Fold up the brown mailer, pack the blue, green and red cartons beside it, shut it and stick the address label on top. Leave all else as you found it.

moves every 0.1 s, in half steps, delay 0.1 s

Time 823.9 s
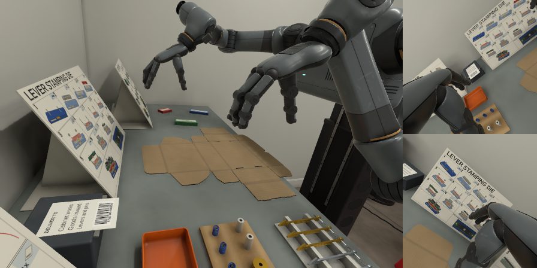C522 R477529421501600500404501473096t517487622i529606624m506607625r482607621e533486511 L533523340500600500597500526096t517513622i529394623m506393625r482393621e609545334

hold
B498500504
B492500513
B483500527
R505496498 L507498498 B474499541
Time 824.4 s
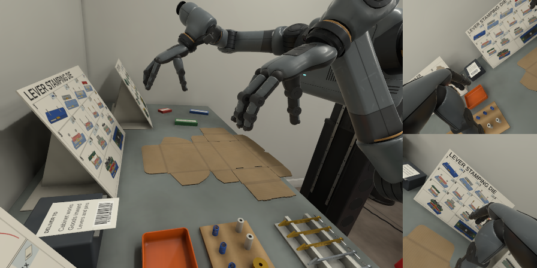C522 R480529416501600500405501470096t517487622i529606624m506607625r482607621e533486508 L539523338501600500596499529096t517513622i529394623m506393625r482393621e616545335

B467498553
R508496497 B462498561
L503500499 B457497567
L500500500 B453497572
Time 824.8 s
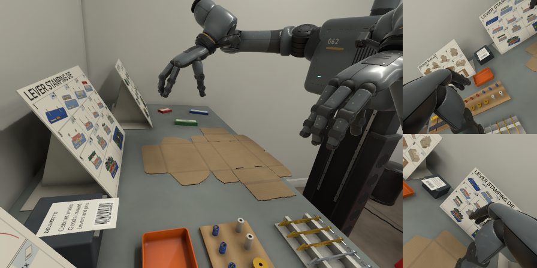C522 R499529395501600501411501453096t517487622i529606623m506607625r482607621e535486495 L571523329500600500589500546096t517513622i529394623m506393625r482393621e647545339

B451497575
B450497575
R502498501 B452496576
B455497571
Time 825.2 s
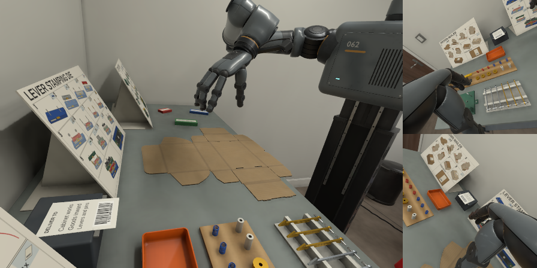C522 R529529374500600501424501435096t517487622i529606623m506607625r482607621e540486480 L614523326500600500576500565096t517513622i529394623m506393625r482393621e685545353

B459497562
B465498552
B472498542
R496502500 L496500500 B479499530
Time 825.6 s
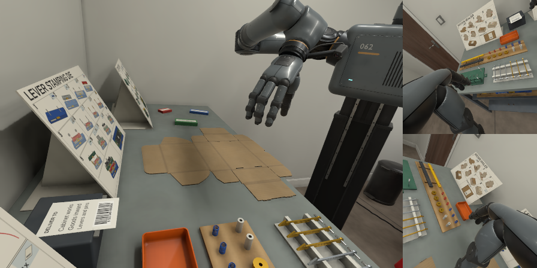C522 R553528364500600501436501423096t517487622i529606623m506607625r482607621e547486469 L645523330500600500564500577096t517513622i529394623m506393625r482393621e710545369

R496502500 B487499517
R493502502 L494500500 B495500504
B497500492
L494502498 B494500478
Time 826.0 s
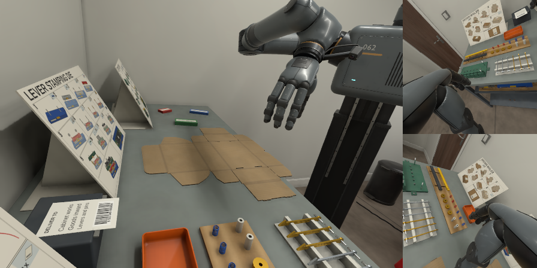C522 R557529364500600501438501421096t517487622i529606623m506607625r482607621e549486470 L650523333500600500563500578096t517513622i529394623m506393625r482393621e714545373

L497500501 B489500463
R502496507 B484500449
R501496509 L502496507 B481501439
B479501430
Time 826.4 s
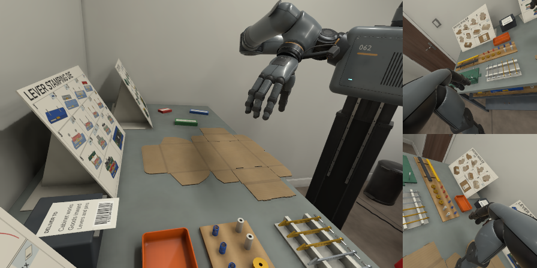C522 R550529386500600501428501430096t517487622i529606623m506607625r482607621e556486492 L638523342500600500572500569096t517513622i529394623m506393625r482393621e707545373

L497500501 B477501424
R500500500 B476501422
B476502422
B478501425
